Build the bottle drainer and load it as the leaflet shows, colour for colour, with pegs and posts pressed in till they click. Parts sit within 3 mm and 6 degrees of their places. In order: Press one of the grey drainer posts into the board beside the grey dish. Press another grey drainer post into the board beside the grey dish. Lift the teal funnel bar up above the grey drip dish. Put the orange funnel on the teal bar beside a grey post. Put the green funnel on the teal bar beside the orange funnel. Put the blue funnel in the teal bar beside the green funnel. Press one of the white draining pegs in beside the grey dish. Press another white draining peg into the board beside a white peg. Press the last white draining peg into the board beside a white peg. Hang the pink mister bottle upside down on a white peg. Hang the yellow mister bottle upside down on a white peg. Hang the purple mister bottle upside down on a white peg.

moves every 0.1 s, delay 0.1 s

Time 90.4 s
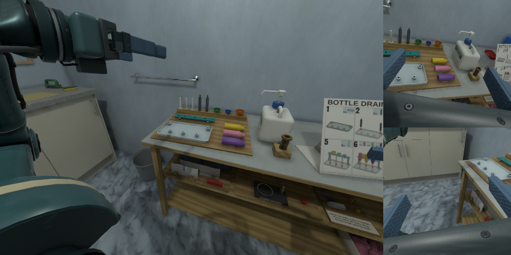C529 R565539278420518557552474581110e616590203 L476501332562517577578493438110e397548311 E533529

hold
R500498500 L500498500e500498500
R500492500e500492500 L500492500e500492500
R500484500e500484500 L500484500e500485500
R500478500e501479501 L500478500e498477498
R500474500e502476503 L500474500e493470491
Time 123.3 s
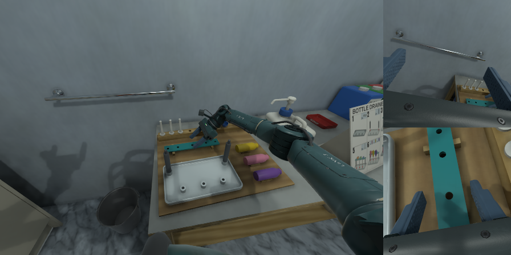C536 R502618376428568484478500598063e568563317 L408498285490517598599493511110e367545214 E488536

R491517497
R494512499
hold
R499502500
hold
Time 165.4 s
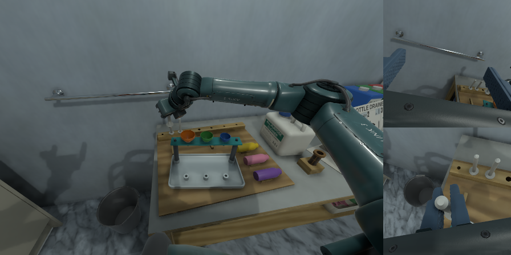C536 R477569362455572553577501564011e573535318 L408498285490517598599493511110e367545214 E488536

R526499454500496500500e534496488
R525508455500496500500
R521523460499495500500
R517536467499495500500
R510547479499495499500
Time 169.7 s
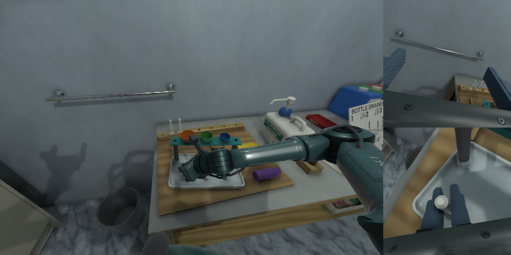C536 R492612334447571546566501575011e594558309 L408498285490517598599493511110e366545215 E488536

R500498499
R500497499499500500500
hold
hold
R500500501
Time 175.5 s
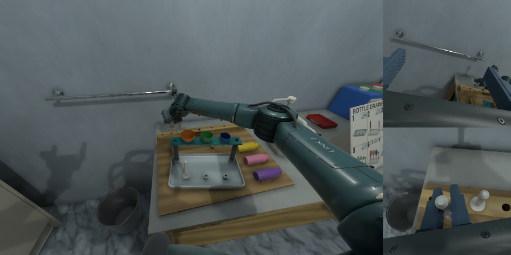C536 R475594395465572560587502549011e554550320 L408498285490517598599493511110e367544214 E488536

R519461470499497499500
R519462469500497499500e534478495
R519463468500497500500e533479493
R521466465499497500500e533482491
R524471462499497500500e533486489
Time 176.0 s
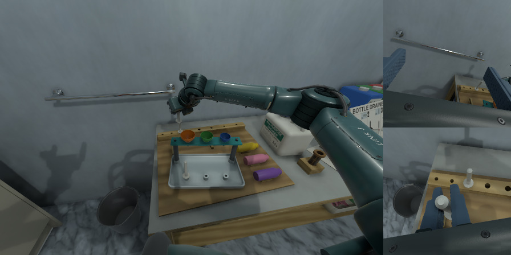C536 R486573377462572558584501554011e574538318 L408498285490517598599493511110e367545214 E488536

R525478460499497500500e536489486
R527484458499497500500
R527491456500497500500
R528498455500497500500
R527507456499496499500
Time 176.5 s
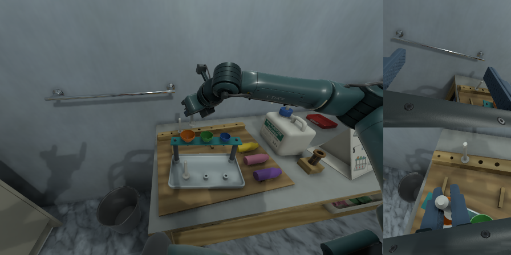C536 R500563354458572556581501559011e594533310 L408498285490517598599493511110e367545214 E488536

R525517459499496500500
R520531466499496500500e528511479
R514542476499496500500
R508550485500496500500
R504553492500497500500
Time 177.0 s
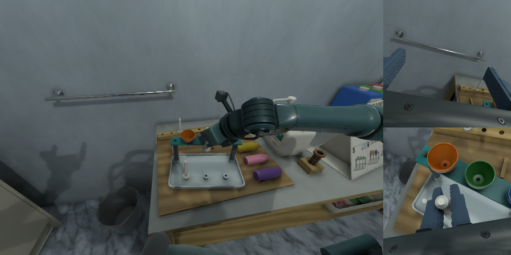C536 R511578336455572553576500565011e609539299 L408498285490517598599493511110e367545214 E488536

R502550495500497500500
R501545497500497500500e501519497
R501532498e499511499
R500520499
R500510500
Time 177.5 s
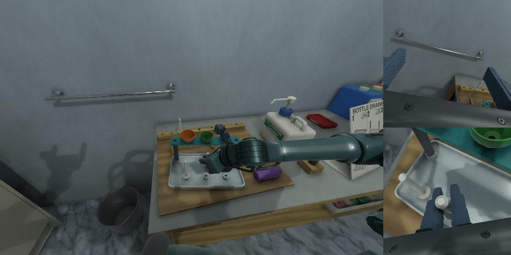C536 R512601334453572551574500568011e611550297 L408498285490517598599493511110e367544214 E488536

hold
R500501500
hold
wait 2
R501503500
R501507500499500500500
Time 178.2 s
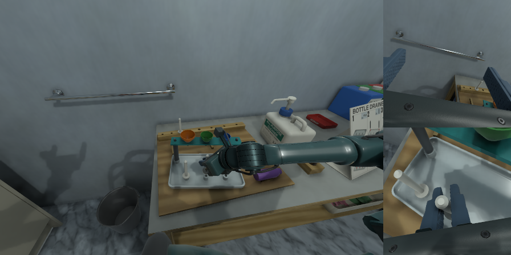C536 R512603334453572551574500568011e611551297 L408498285490517598599493511110e367545214 E488536

R501508500
R500507500
R500506500
R500504500
R500503499
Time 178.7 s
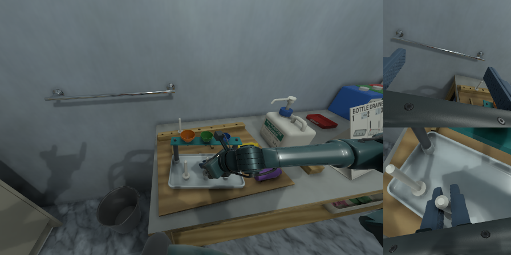C536 R513607334453572551574501568011e611553297 L408498285490517598599493511110e367545214 E488536

hold
R501502499
R502502501
R501502501
R500502502
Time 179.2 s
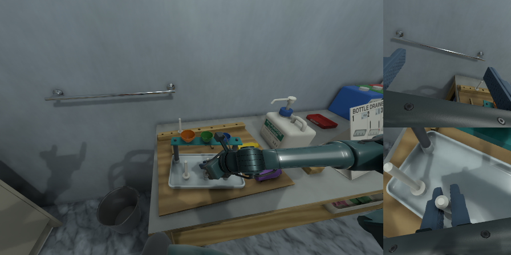C536 R513608334452572551574501568011e611554297 L408498285490517598599493511110e367545214 E488536

R500503501
R500503500
hold
hold
R500505500
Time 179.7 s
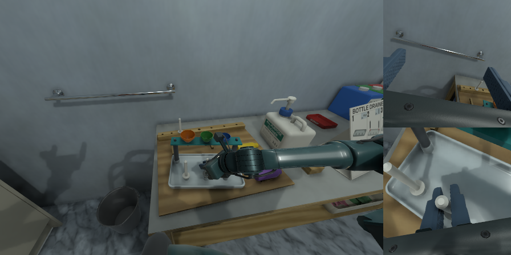C536 R513608334453572551574501568011e611554297 L408498285490517598599493511110e367545214 E488536

R500510500
R500514500
R500514500
R500516500
R500517500
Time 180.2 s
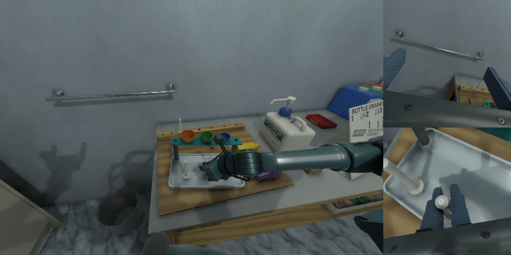C536 R513611335453572551574500568011e611555297 L408498285490517598599493511110e367545215 E488536

R500515500
R501517500
R500518500
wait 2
R500508500
R500499500498500500517
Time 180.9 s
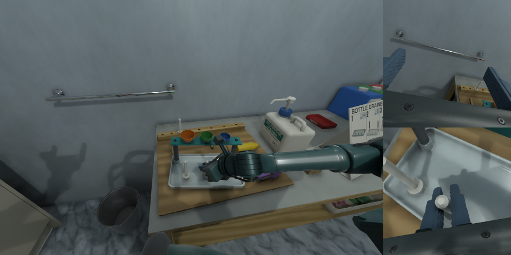C536 R513611335452571552574500568011e611556297 L408498285490517598599493511110e367545215 E488536

R500497500
R500496499
hold
hold
hold
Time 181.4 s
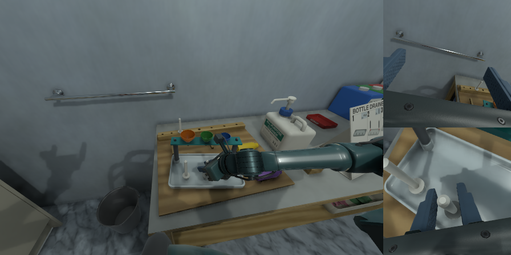C536 R513610334452572550573501568028e611555296 L408498285490517598599493511110e367544214 E488536

hold
R503494497
R506486494
R509475492500501500500
R509464492500502500500
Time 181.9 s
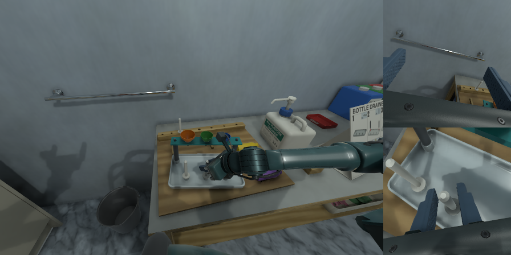C536 R514606332453572550574501568028e613554295 L408498285490517598599493511110e367544214 E488536

R505456498500503499500e505480498
R499452507500505499500e495477508
R492455518500506500500e489481515
R487463528500506500500e481483519
R483478538501506500500
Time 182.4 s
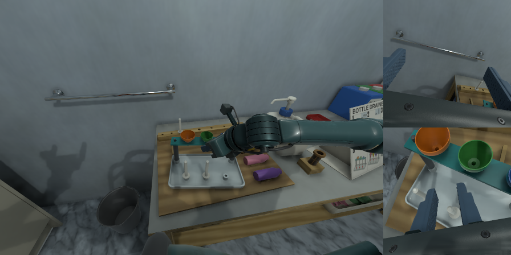C536 R514582336457572554579501562028e613544296 L408498285490517598599493511110e367545214 E488536

R480490545501506500503
R478498547500505499500
R479502547501505499500
R479505547501505500500e469501519
R479508547501505500500e467501518
